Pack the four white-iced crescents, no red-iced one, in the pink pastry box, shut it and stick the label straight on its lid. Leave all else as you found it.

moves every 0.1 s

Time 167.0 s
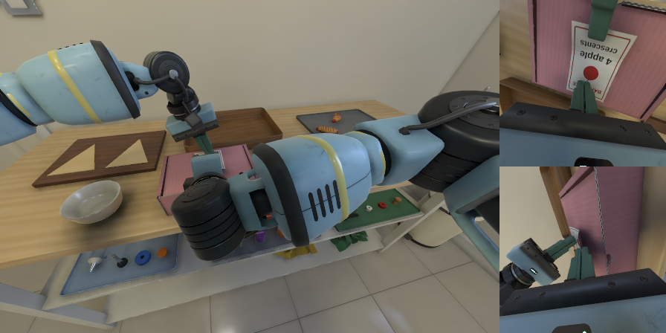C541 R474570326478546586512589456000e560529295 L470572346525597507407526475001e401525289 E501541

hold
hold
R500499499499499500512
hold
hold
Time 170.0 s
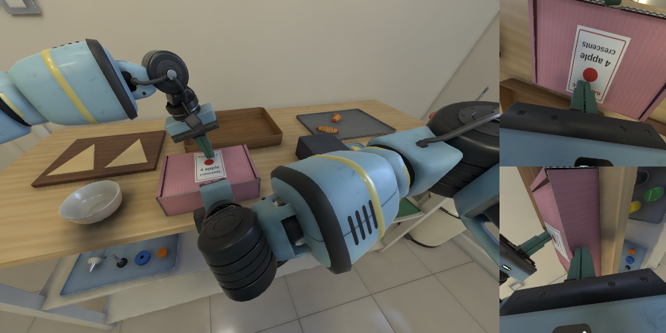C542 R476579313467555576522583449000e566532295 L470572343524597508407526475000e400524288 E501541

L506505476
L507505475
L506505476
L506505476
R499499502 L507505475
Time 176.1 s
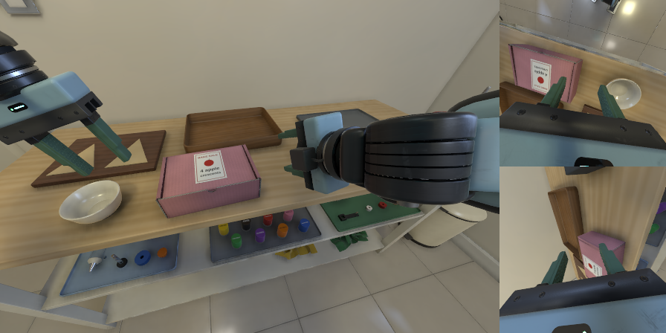C542 R516555324467555576522583449059e612521275 L436548305524597506406525475060e367521257 E501541

hold
hold
R499501499
hold
hold
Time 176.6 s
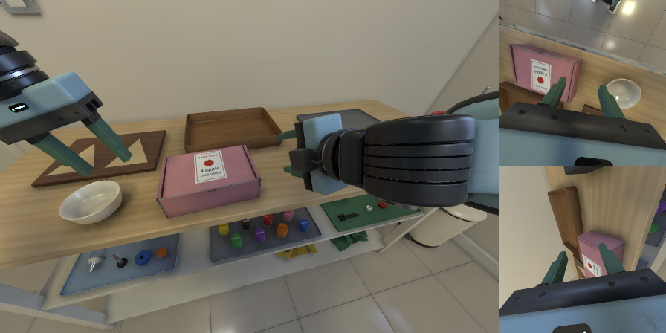C542 R516555324467555577522583449059e611521275 L436548305524597506406525475060e367521257 E501541

hold
hold
hold
hold
hold
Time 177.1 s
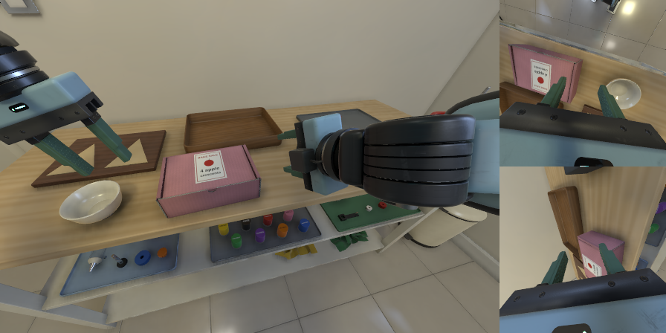C542 R516555324467555576522583449059e611521275 L436548305524597506406525475060e367521257 E501541

hold
hold
hold
hold
hold
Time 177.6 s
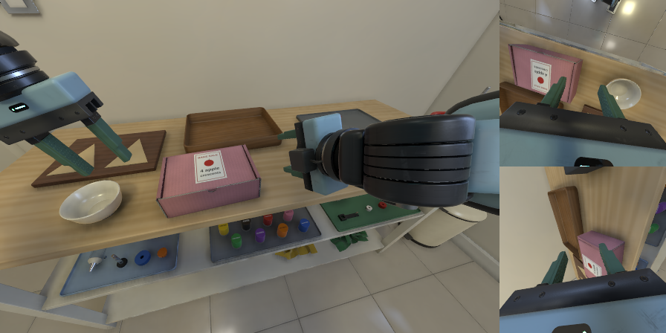C542 R516555324467555576522583449059e611521275 L436548305524597506406525475060e367521257 E501541

done
